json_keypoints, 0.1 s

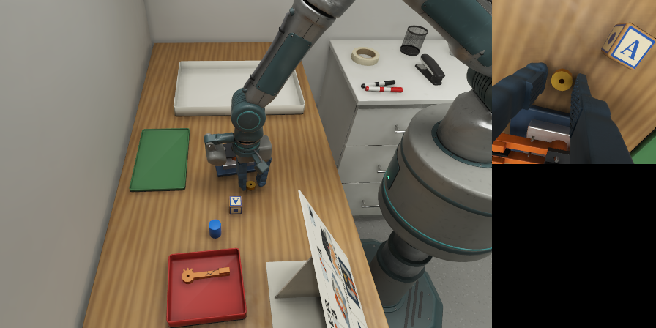R 519 235 25, 0 0 -100, 79 61 0, 33. Base. Camera 282 788 736, 27 -63 -73, -91 -42 3
{"arm": {"points": [518.2, 234.7, 145.5, 497.6, 218.8, 25.4, 539.5, 250.9, 25.6]}, "base": [0.0, 0.0, 0.000]}

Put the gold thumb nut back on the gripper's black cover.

{"arm": {"points": [515.8, 233.1, 136.5, 495.5, 217.5, 16.3, 537.5, 249.6, 16.7]}}
